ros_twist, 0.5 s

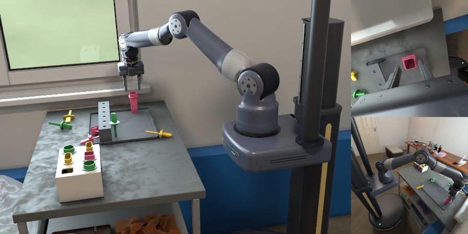R 440 -556 127, 0 -14 -99, -100 1 0, 48. Base. Camera 588 1259 683, -17 -92 -36, -98 20 -4

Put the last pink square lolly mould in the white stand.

twist: {linear: {x: -0.001, y: -0.001, z: -0.037}, angular: {x: 0.00, y: 0.00, z: 0.00}}
gripper: {position: 0.048}
cmd_vel: {linear: {x: 0.000, y: 0.000}, angular: {z: 0.000}}
